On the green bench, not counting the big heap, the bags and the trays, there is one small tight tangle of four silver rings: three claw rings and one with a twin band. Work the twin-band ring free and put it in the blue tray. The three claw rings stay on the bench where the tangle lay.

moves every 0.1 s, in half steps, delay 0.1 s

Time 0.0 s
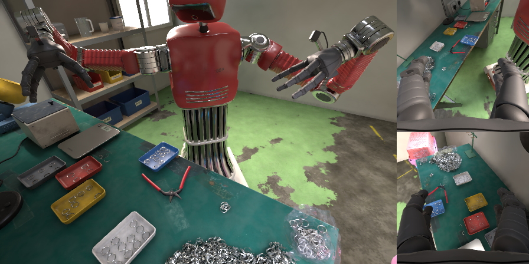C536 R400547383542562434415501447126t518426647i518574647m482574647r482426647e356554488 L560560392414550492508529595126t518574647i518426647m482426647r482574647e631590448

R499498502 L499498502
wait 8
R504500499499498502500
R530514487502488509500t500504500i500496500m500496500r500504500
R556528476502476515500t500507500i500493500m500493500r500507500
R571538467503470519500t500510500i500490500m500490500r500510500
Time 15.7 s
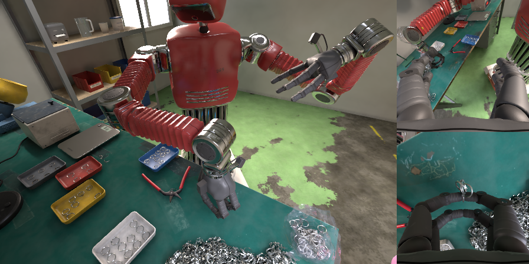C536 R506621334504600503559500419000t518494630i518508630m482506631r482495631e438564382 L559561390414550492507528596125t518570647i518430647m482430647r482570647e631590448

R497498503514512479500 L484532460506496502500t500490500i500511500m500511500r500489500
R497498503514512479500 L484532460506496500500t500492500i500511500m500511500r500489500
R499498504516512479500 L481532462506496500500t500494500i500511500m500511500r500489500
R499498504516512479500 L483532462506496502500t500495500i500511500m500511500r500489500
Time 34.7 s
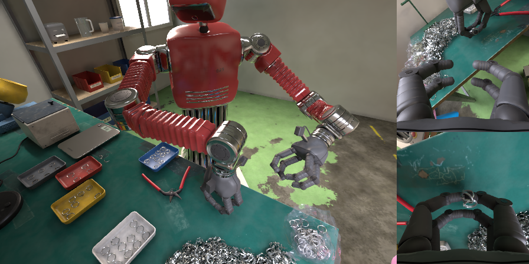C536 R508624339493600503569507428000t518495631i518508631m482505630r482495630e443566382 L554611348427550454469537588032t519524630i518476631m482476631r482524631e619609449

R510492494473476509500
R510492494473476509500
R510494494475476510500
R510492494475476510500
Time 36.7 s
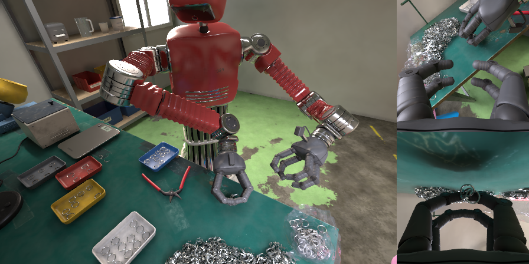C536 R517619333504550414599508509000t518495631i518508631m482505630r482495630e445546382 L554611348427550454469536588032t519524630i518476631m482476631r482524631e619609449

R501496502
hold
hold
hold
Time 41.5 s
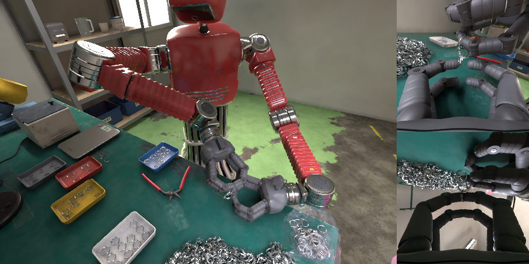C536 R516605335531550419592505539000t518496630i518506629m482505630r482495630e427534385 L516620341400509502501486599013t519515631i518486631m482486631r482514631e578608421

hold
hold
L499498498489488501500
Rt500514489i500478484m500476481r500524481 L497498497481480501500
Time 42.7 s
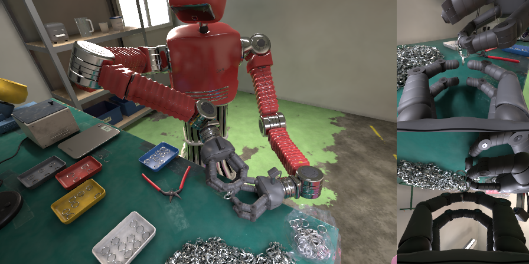C536 R516605335531550419592505539000t518496630i518505629m482505631r482495631e427534385 L515621339402507482482503598013t519515631i518486631m482486631r482514631e572621431

hold
Rt500508495
Ri500487492
Rt500509494i500486491m500484489r500516489
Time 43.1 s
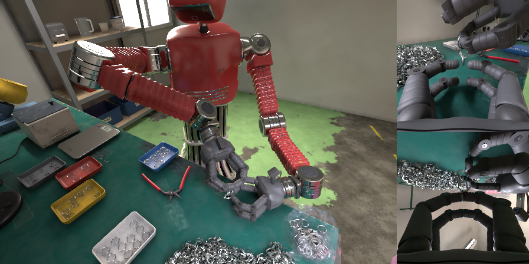C536 R516605335531550419592505539000t518495630i518506630m482505631r482495631e427534385 L515621339402507482482503598013t519515631i518486631m482486631r482514631e572621431

Rm500483489
Rt500510493i500485490m500482488r500517488 Lt500496500i500503500m500503500r500497500
Rr500518487 Lt500494500i500505500m500505500r500495500
Ri500484489m500482487 Lt500494500i500505500m500505500r500495500
Ri500485490m500482488 Lt500496500i500505500m500505500r500495500
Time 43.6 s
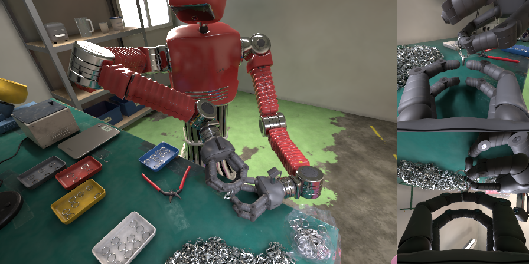C536 R516605335531550419592505539000t518496630i518505630m482505631r482495631e427534385 L515621339402507482482503598007t519511631i518488631m482488631r482512631e572621431

Rt500507495i500488492m500485490r500515490 Lt500496500i500505500m500505500r500495500
Lt500496500i500505500m500505500r500495500
Lt500500499i500502499m500502499r500498499
Lt500496496i500508494m500507495r500493495
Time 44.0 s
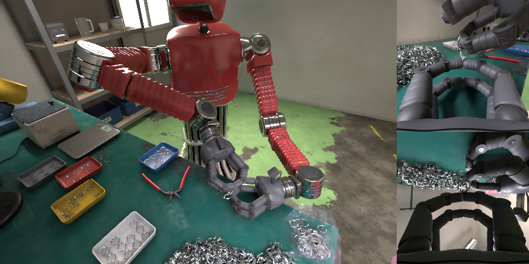C536 R516605335531550419592505539000t518495630i518505630m482505631r482495631e427534385 L515621339402507482482503598000t519507631i518493632m482493631r482507631e572621431

Lt500492494i500514490m500513491r500487491
Lt500489493i500516489m500516489r500484489
Lr500485490
Li500517489
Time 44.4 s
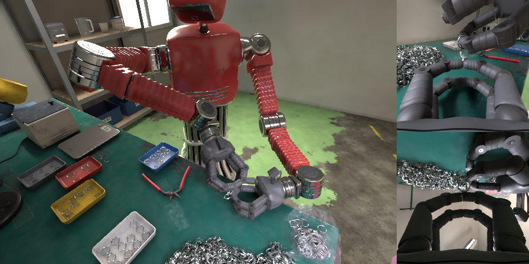C536 R516605335531550419592505539000t518496630i518505630m482505631r482495631e427534385 L515621339402507482482503598000t519507631i518493631m482494630r482506630e572621431

Lt500489492i500517488
Rt500508495
Rt500509494r500516489
Ri500486491m500484489 L499496502502498501500i500518487m500517489r500483489
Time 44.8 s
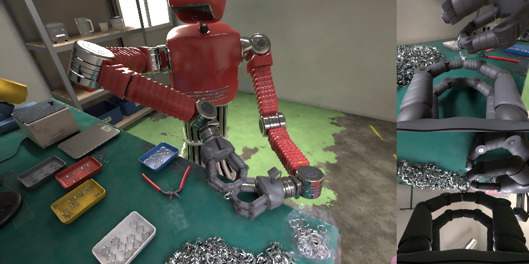C536 R516605335531550419592505539000t518495630i518505630m482505631r482495631e427534385 L515621339402507482482503598000t519507631i518493631m482494630r482506630e572621431

Rm500483489 L498494501509496504500t500485488i500523482m500521484r500479484
Rt500509494i500486490m500483488r500517488 L495492503520496510500i500524481m500522483r500478483
L493490504526494513500t499484488e482512512
L493490504527492515500
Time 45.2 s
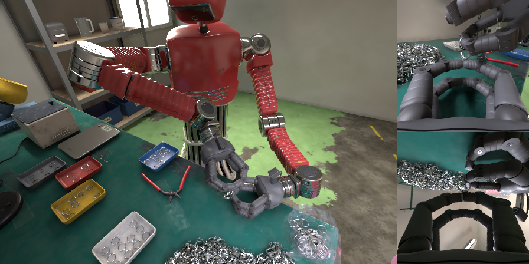C536 R516605335531550419592505539000t518496630i518505630m482505631r482495631e427534385 L515620339402505481480495598000t519507631i518493631m482495630r482505629e571622432

Ri500485490m500482488 L493490504527492515500
Rt500510493r500518487 L495490505526494513500
Rt500508495i500488492m500485490r500515490 L497490503508502502500t501487490i500521484m500522484r500479485
L502490499484510490500t501490492i500517488m500518488r500483488
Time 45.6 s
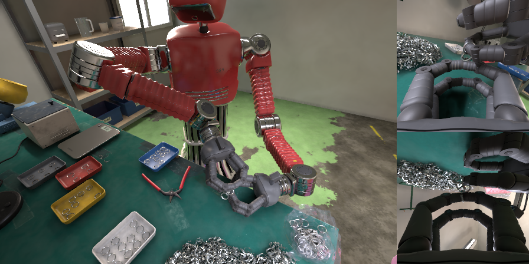C536 R516605335531550419592505539000t518496630i518506630m482505631r482495631e427534385 L514619339403499476477473594000t518504630i518496630m482495630r482505629e568625436

Rm500483490r500517490 L507492498471514484500t501488491i500519486m500520486r500481487
L509492498470516482500t500487490i500521484m500522484r500479485
L504496499478510490500t500486489i500522483m500522483r500478483
L499502498488504499500
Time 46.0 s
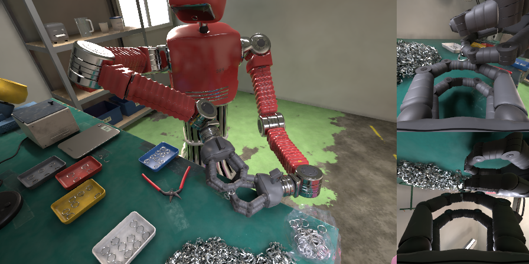C536 R516605335532550419592505539000t518496630i518505630m482505631r482495631e427534385 L514618339401505484484490598000t519505630i518495630m482495630r482505630e571620431

Ri500488492r500517489 L492506498493500504500e482500497
L495504497493498504500t500489492i500518487m500518487r500481487e476500498
Rm500483489 Lt500493495i500513492m500513492r500487492
Rt501508494i500487491m500482488r500518488 Lt500498497i500506496m500506496r500494496
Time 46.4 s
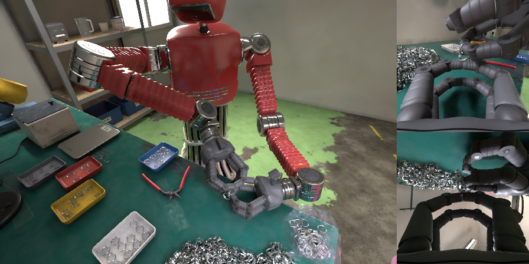C536 R516605335531550419592505539000t518496630i518505630m482505631r482495632e427534385 L514619338401503485485498599000t518505630i518495630m482495630r482505630e568619429

Lt500501499i500500499m500501499r500499499
Rt500506496i500490494m500487492r500513491 Lt500501499m500501499r500499499
Rt500507495i500489493m500486490r500514490 Li500500499m500501498r500499499
Ri500488492r500515489
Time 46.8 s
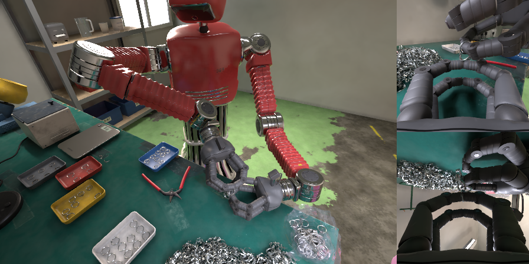C536 R516605335531550419592505539000t519496630i518505630m482505631r482495632e427534385 L514619338401502485485498599000t518507630i518494630m482494630r482507630e568619429

Rm500485490
Rt500508494i500486491m500484489r500517488
Rt500509493i500485490m500483488r500517487
R499494502t500510493i500484489m500482487r500518486 L504494501t500502500i500498500m500499500r500502500
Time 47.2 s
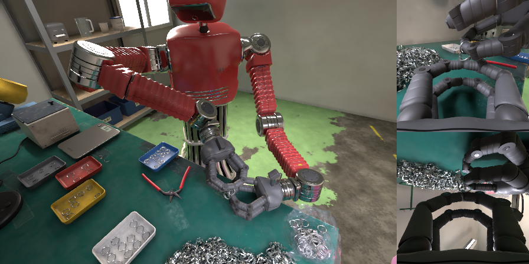C536 R516605335531550419592505539000t518496630i518505630m482505631r482495631e427534385 L514619338401503485485498599000t518508630i518494630m482493630r482507630e568619429

R499490502i500485489r500518487 L508492502t500507501i500492501m500492501r500508501
R499486502i500484488r500519486 L512490503t500511501i500488501m500488501r500512501
R499486502t500510492m500481486 L513492506i500489501m500489501
R500488500t500508494i500487491m500485489r500515489 L511492505i500494500m500494500
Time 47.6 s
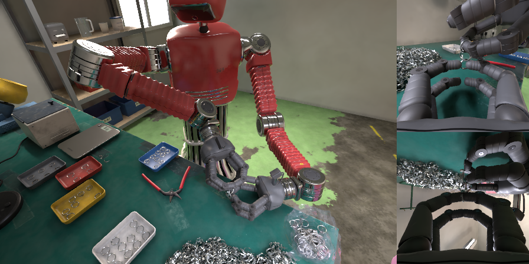C536 R516603335531550419592505539000t518496630i518505630m482505631r482495631e427533386 L515618338401503485485498599011t518514630i518488630m482487630r482513631e569619429

R500488500t500508495i500488492m500485490r500515490 L509490504t500501500i500498500r500502500
R499486502 L509488504
R499488502i500487492 L511490505t500499500
R499492502 Lm500501500r500499500
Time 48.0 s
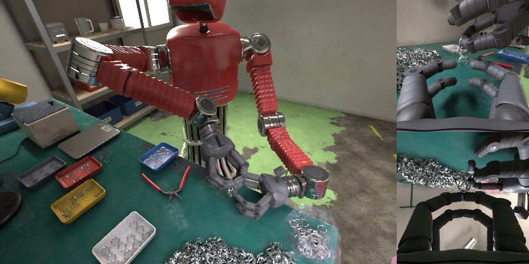C536 R516601335532550419592505539000t519496630i518505630m482505631r482495631e426532386 L518617339401503485485498599021t518519631i518482631m482482630r482518631e570619430

Rt500507495i500489493m500486491r500514491 Lt500499500i500501500
hold
Lt500499500m500501500r500499500
hold
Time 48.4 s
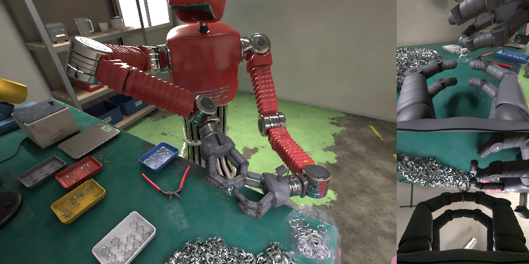C536 R516601335531550419592505539000t519496630i518505630m482505631r482495631e426531386 L519617339401503485485498599019t518518631i518482630m482482630r482518631e571619430

hold
R499492502 L501492502494490490500t500502500i500498500m500498500r500502500
R499490502 L501486504491480479500t500505500i500495500m500495500r500505500
R501488502t500506496m500487492r500513492 L502482507490478477500t500506500i500494500m500494500r500506500
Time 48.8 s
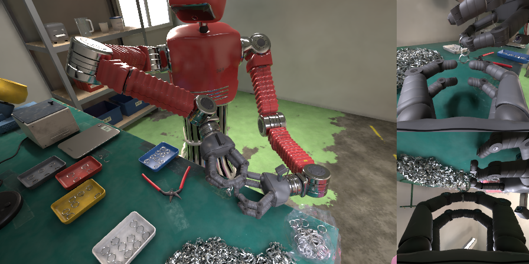C536 R516601335531550419592505539000t519496630i518505630m482505631r482495631e426531386 L519616339402505482482500598019t518517631i518483630m482483630r482517631e571621432

R499488502i500490494 L500482506490476477500t500504500i500496500m500496500e501528533
R500488500m500488492 L501486504492476477500e500526531
R499488502 L500484506492476477500
R499490502i500491494r500512492 L502484507490476477500
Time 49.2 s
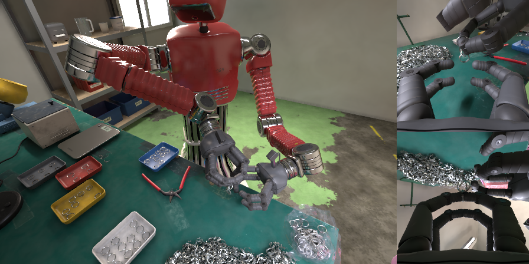C536 R516599335532550419592505539000t519496630i518505630m482505631r482495631e426530387 L519614340409520464466511593030t518523631i518477631m482477630r482523631e572627439

R499490502 L500484506487478478500
R499488502 L498488501480486480500
R499488502i500490494r500513492 L497492495474498483500
R499490502r500512492 L498496493472502482500
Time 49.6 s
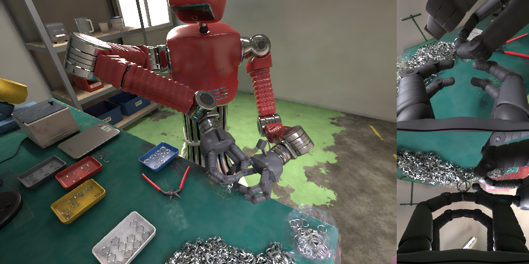C536 R516597335531550419592505539000t519496630i518505630m482505631r482495631e426529387 L519612340419530449455527585030t518523631i518477631m482477630r482523631e573630444

R499490502 L497496495469504484500e499504504
L497494495469504484500
L495494495469502484500e517500505
L495494495469502484500e536494503
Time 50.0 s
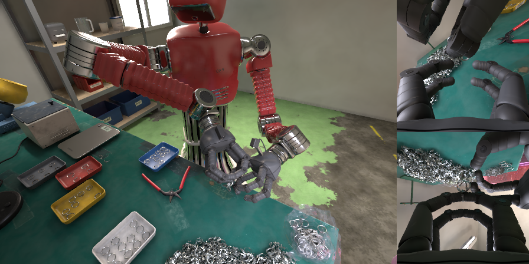C536 R516596335532550419592505539000t519496630i518505630m482505631r482495631e425528388 L519611338422528444462550578030t518523631i518477631m482477630r482523631e574630444

L495494495469504484500e560484499
L493492494469504484500e600462489
Rm500488493 L497494495471502484500e621440482
L502498499484502492500e582454489
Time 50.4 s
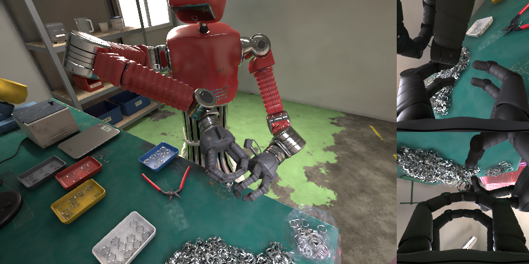C536 R516596335532550419592505539000t519496630i518505630m482505631r482495631e425528388 L518610336424524440472571564030t518523631i518477631m482477630r482523631e588626444

hold
hold
hold
hold
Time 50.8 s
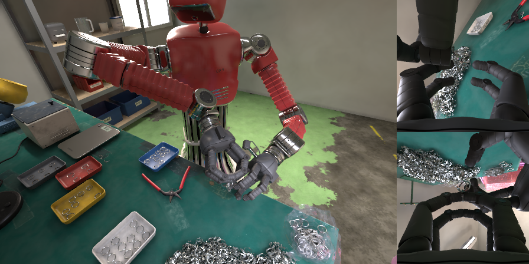C536 R516596335531550419592505539000t519496630i518505630m482505631r482495631e425528388 L518610336424523439475577559030t518523631i518477631m482477630r482523631e598620442

hold
hold
hold
L494498498
